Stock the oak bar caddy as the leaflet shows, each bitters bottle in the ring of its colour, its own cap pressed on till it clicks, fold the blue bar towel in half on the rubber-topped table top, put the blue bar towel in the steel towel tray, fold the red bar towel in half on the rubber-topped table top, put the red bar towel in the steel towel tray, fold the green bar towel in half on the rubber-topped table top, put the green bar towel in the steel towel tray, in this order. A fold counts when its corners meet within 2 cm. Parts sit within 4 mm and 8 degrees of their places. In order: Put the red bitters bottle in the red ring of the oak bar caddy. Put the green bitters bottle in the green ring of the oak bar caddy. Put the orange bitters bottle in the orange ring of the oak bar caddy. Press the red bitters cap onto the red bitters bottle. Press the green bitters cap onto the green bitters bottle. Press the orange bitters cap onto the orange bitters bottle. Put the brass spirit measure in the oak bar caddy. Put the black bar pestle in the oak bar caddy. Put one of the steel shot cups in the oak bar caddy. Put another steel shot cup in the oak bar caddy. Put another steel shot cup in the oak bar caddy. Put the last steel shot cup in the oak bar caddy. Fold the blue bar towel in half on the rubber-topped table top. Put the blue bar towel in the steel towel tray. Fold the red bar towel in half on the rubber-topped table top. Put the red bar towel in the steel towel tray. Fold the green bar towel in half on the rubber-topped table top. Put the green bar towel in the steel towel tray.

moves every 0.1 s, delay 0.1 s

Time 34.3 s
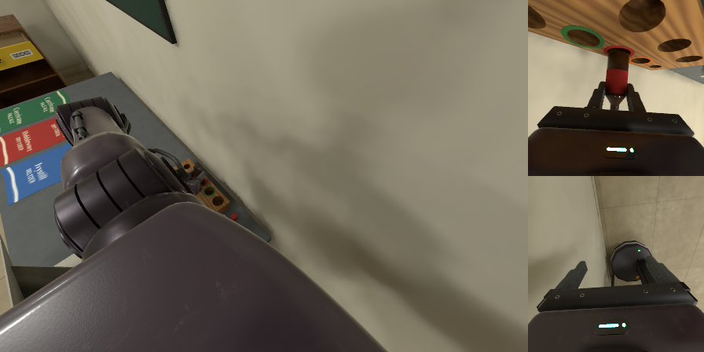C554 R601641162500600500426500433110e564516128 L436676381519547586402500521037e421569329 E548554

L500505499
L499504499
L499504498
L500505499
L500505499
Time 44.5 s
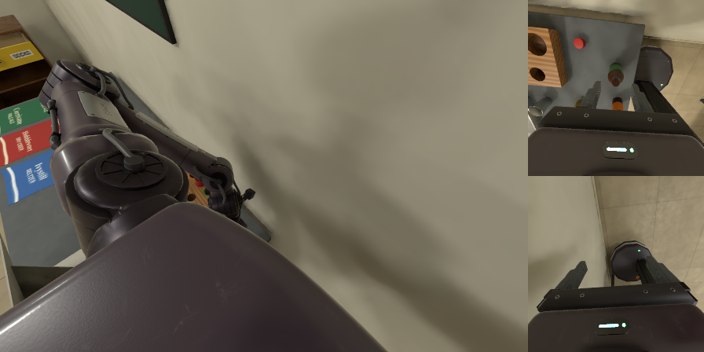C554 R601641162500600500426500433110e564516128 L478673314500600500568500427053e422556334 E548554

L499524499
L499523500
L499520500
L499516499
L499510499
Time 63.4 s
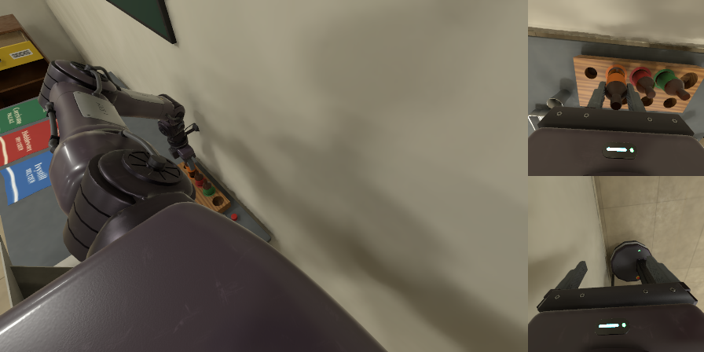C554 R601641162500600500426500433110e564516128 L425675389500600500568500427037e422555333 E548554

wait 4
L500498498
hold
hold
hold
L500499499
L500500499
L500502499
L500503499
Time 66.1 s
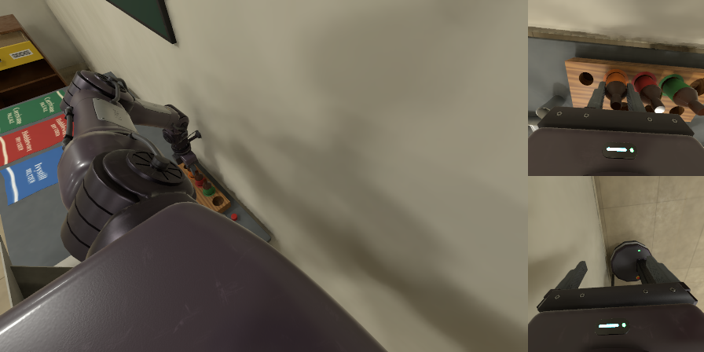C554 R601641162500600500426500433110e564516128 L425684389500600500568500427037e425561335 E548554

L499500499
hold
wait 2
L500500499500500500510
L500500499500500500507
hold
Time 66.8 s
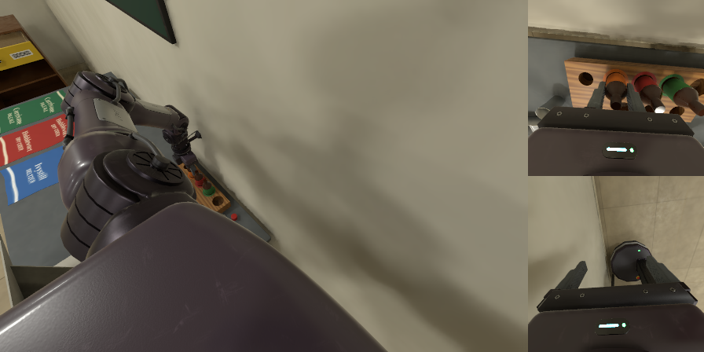C554 R601641162500600500426500433110e564516128 L425684390500600500568500427037e425561335 E548554

hold
hold
hold
L500497499
L499495499
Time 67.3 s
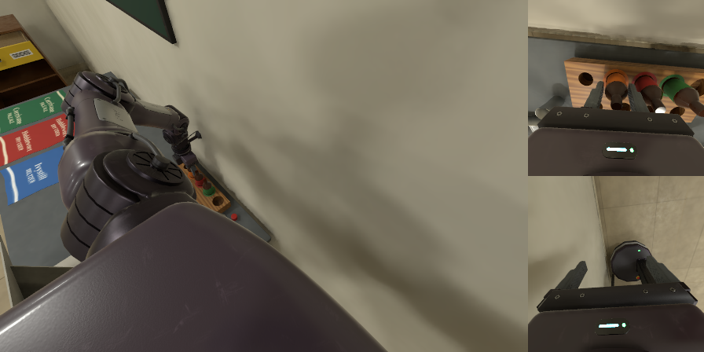C554 R601641162500600500426500433110e564516128 L425684389500600500568500427044e425561335 E548554

L499490499
L500484499
L500479499
L500474499
L500474498
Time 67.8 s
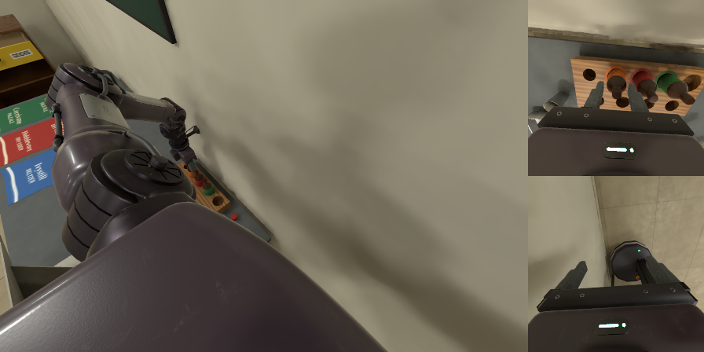C554 R601641162500600500426500433110e564516128 L425677389500600500568500427044e423557334 E548554

L500477499
L500483499
L500489499
L500493499
hold
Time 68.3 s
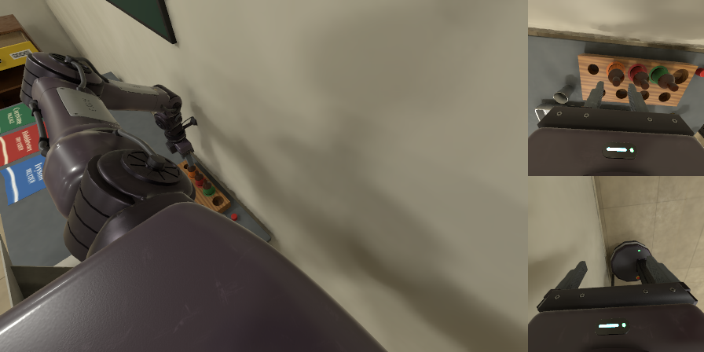C554 R601641162500600500426500433110e564516128 L425667390500600500568500427044e419551331 E548554

hold
hold
L501499496
L504498494
L507497489
L511496485
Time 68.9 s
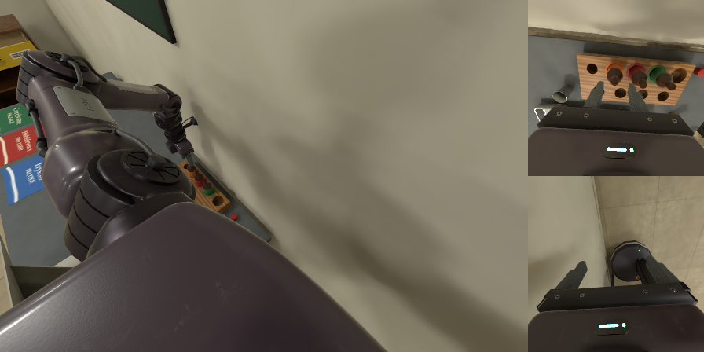C554 R601641162500600500426500433110e564516128 L426667388500600500568500427044e418550330 E548554

L515495479
L520495475
L525496471e492493491
L529497468e492495491
L532498466
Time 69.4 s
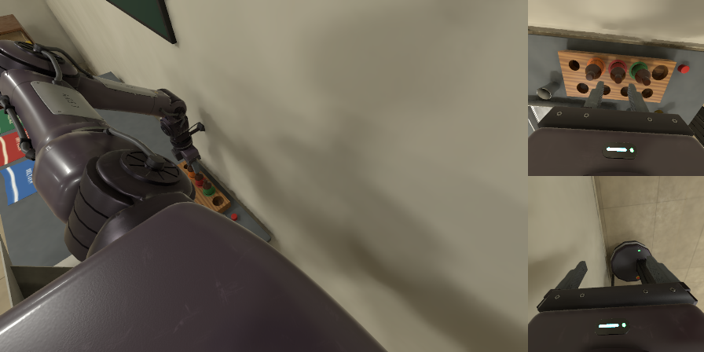C554 R601641162500600500426500433110e564516128 L435665377500600500568500427044e414545326 E548554

L532499465
L532500466
L533500466500500500497
L533503466
L532508468
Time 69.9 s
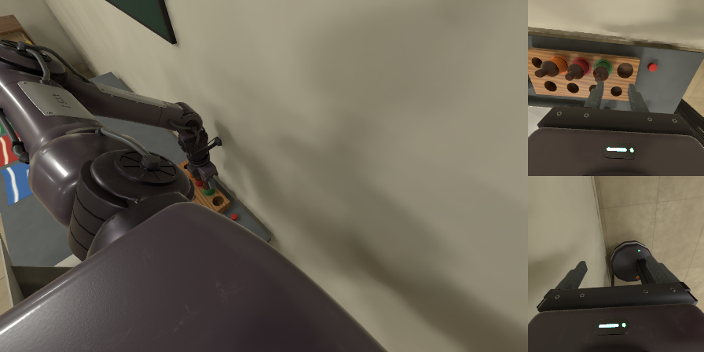C554 R601641162500600500426500433110e564516128 L453665359500600500568500427044e412543324 E548554

L531514471
L529518473
L524521478
L518522484
L510521491
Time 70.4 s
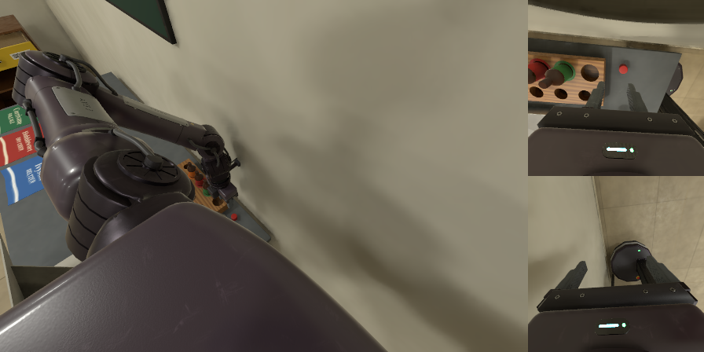C554 R601641162500600500426500433110e564516128 L470673344500600500568500427041e418551331 E548554

L504519495
L501513498
L500507499
L499503500
hold
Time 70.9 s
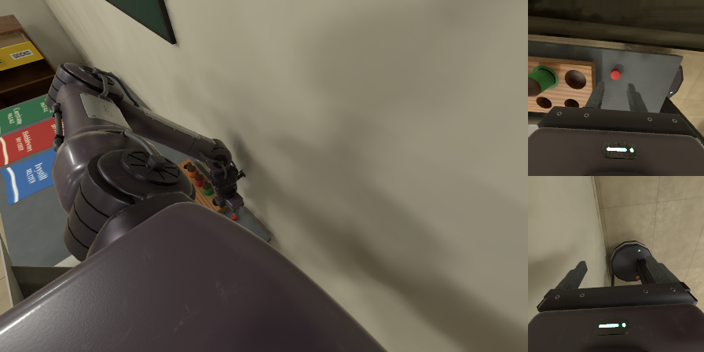C554 R601641162500600500426500433110e564516128 L473682341500600500568500427041e423557334 E548554

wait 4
L499500500
hold
hold
hold
L500501500
L500504500
L499508499
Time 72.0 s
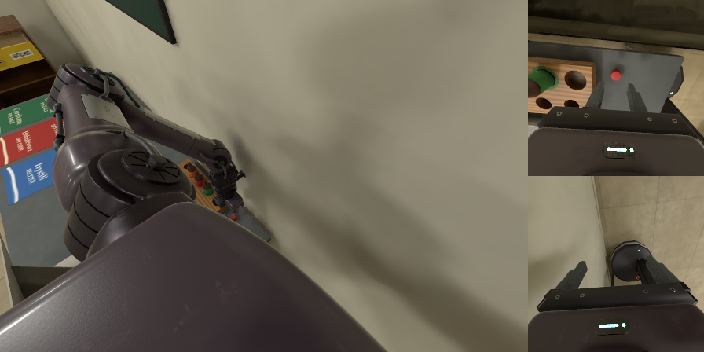C554 R601641162500600500426500433110e564516128 L473683341500600500568500427041e423557334 E548554

L499512499500500500497
L499516499
L499520500
L500521500
L500520499
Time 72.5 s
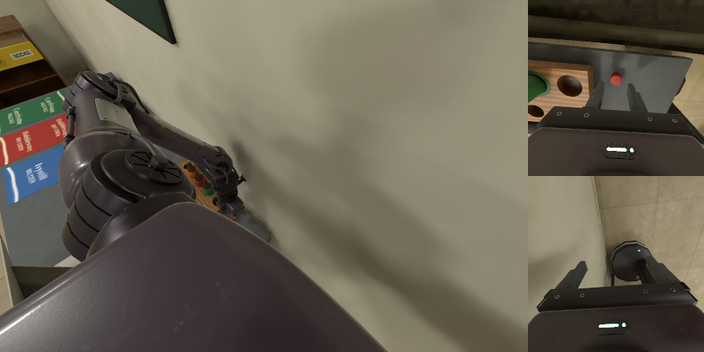C554 R601641162500600500426500433110e564516128 L473690342500600500568500427039e426562336 E548554

L500517499
L499514499
L499509499
L500505500
hold
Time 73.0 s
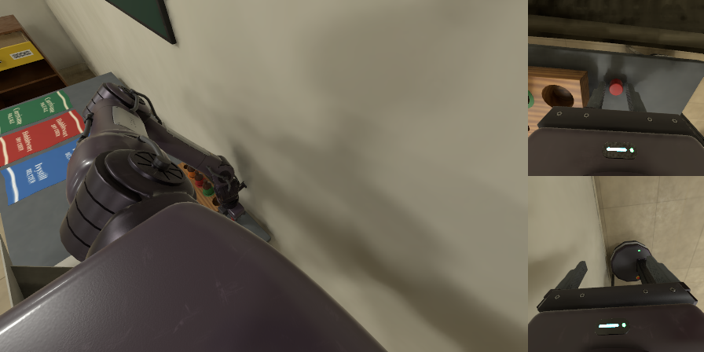C554 R601641162500600500426500433110e564516128 L473699341500600500568500427038e430568337 E548554

L499500499
L499499499500500500462
hold
hold
hold
hold
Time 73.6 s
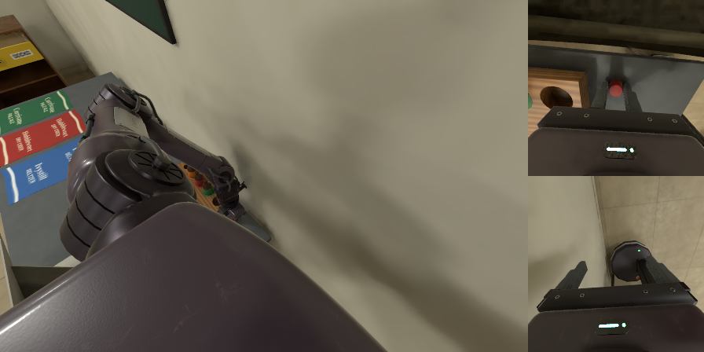C554 R601641162500600500426500433110e564516128 L473700341500600500568500427024e430568337 E548554

hold
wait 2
L499498499
L499495499
L499490500
L499486500
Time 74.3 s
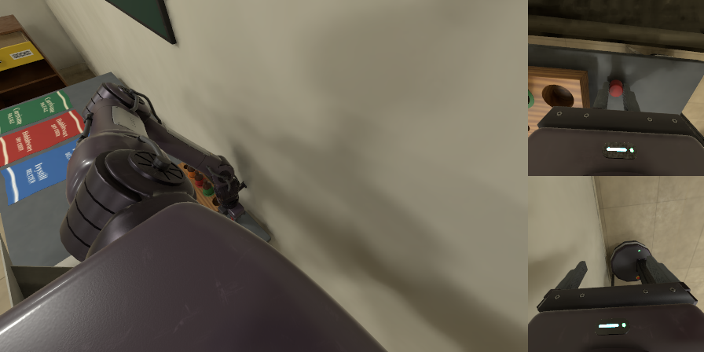C554 R601641162500600500426500433110e564516128 L473698341500600500568500427024e430567337 E548554

L499481500
L498477500
L496472502
L494469504
L490467509
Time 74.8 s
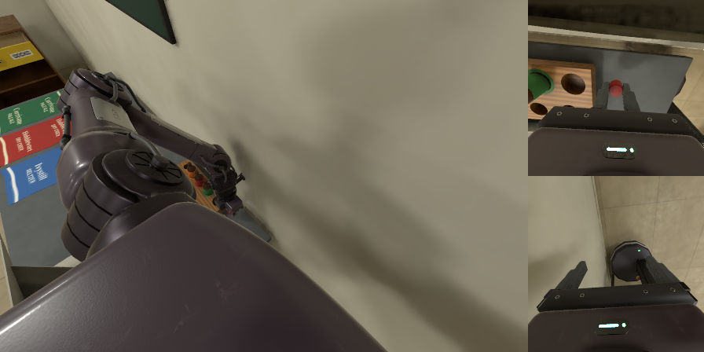C554 R601641162500600500426500433110e564516128 L472686342500600500568500427024e424560335 E548554

L484466512
L482466515
L481468517e483480484
L477473520e485485484
L475480523
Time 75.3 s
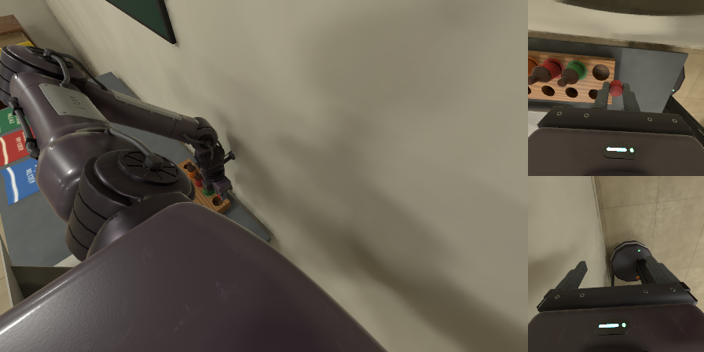C554 R601641162500600500426500433110e564516128 L463668350500600500568500427024e415547328 E548554

L472489526
L471496529
L470499530
L471500529501499500500
L473500526
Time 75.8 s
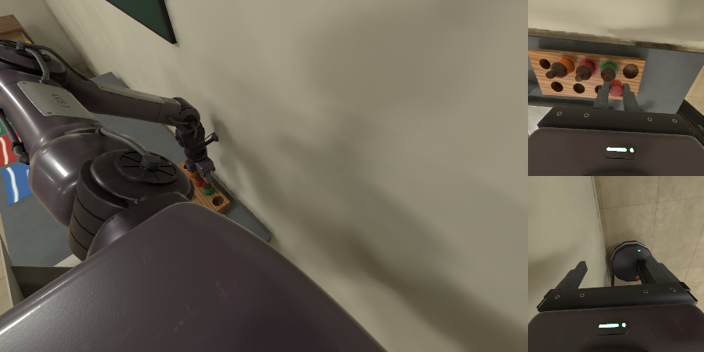C554 R601641162500600500426500433110e564516128 L447664366500600500568500427024e412543324 E548554

L476500523
L479501520
L482502516
L488506510
L494510505
